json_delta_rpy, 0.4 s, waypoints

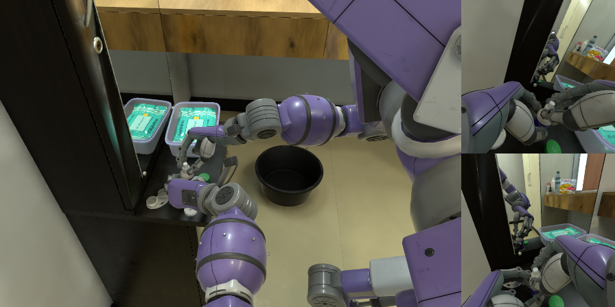R 506 -256 70, 44 42 -79, 78 -62 11, 11, tips 16 34 124, 24 60 125, 6 60 125, -10 40 60. L 507 -247 33, 16 -80 -57, -98 -19 0, 23, tips 15 -28 124, 24 -67 126, 6 -65 125, -10 -43 56. Camera 314 318 661, 11 -73 -68, -99 -13 -2

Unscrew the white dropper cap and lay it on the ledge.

{"right": {"position": {"x": -0.3, "y": 0.1, "z": -0.3}, "rotation": {"roll": -0.1, "pitch": 0.0, "yaw": 10.0}, "grip": 0.00, "thumb": {"thumb_x": 3.1, "thumb_y": 30.2, "thumb_z": -13.9}, "index": {"index_x": -3.1, "index_y": -15.5, "index_z": -5.9}, "middle": {"middle_x": -0.9, "middle_y": -16.1, "middle_z": -8.0}, "ring": {"ring_x": 0.0, "ring_y": 1.0, "ring_z": -3.0}}, "left": {"position": {"x": -0.4, "y": -0.7, "z": -0.6}, "rotation": {"roll": 0.1, "pitch": -0.1, "yaw": -0.2}, "grip": 0.09, "thumb": {"thumb_x": 5.8, "thumb_y": -38.3, "thumb_z": -17.1}, "index": {"index_x": -2.8, "index_y": 19.9, "index_z": -6.9}, "middle": {"middle_x": -0.4, "middle_y": 19.5, "middle_z": -9.1}, "ring": {"ring_x": 0.0, "ring_y": 0.9, "ring_z": -0.1}}}
